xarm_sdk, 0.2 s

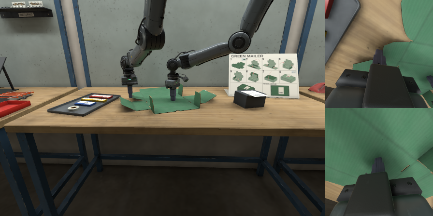R 405 11 15, 0 0 -100, 58 -81 0, 0. L 539 244 34, 0 1 -100, -16 -99 -1, 0. Base. Camera -485 511 323, 85 -40 -34, -44 -90 -2
right.set_servo_cartesian([404.9, 11.1, 14.8, 179.8, 0.0, 35.8])
right.set_gripper_position(0)
left.set_servo_cartesian([538.9, 244.2, 33.5, -179.6, -0.2, -9.1])
left.set_gripper_position(0)
base.move(0.0, 0.0, 0.0)

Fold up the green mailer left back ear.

right.set_servo_cartesian([402.5, 10.8, 6.9, 180.0, 0.0, 35.8])
left.set_servo_cartesian([536.2, 234.5, 51.1, -180.0, -0.1, -9.3])
base.move(0.1, 0.0, 0.0)
